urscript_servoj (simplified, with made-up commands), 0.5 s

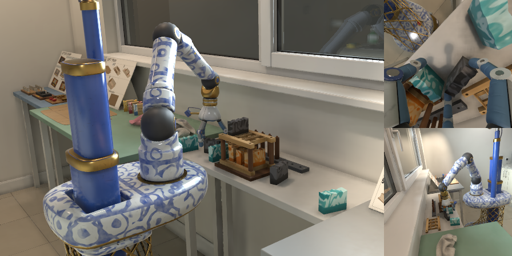R joints -52 37 -25 100 20 54 -1, 431 248 60, -11 -5 -99, 94 32 -12, 93, tips 0 -55 146, 47 27 146, -47 27 147. Torso joints 457. Base. Camera -615 -1195 627, 53 80 -27, 82 -57 -5
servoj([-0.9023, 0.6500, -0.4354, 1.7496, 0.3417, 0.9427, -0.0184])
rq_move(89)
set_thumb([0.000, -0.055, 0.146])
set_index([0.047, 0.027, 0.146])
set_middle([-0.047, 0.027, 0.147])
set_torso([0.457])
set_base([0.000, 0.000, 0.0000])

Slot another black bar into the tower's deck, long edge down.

servoj([-0.8996, 0.6561, -0.4316, 1.7524, 0.3455, 0.9318, -0.0215])
rq_move(147)
set_thumb([0.000, -0.043, 0.146])
set_index([0.027, 0.016, 0.144])
set_middle([-0.027, 0.015, 0.144])
set_base([0.000, 0.000, 0.0001])
